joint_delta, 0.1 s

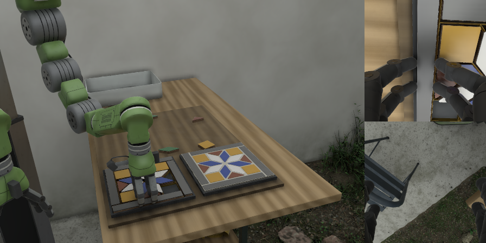R joints 11 -28 88 58 107 163 6, 446 -268 137, 0 0 -100, 0 100 0, 126, tips 18 -74 147, 18 74 147, -18 74 147, -18 -74 147. L joints -18 24 13 76 119 149 95, 552 45 48, 0 0 -100, -74 67 0, 24, tips 19 20 146, 18 -20 147, -18 -20 147, -18 20 147. Torso joints 743. Base. Camera 1056 -575 630, -47 78 -41, 87 49 -5

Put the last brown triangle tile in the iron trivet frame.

L500498504500495506496501t500501500i500500500m500500500r500500500 B500500500
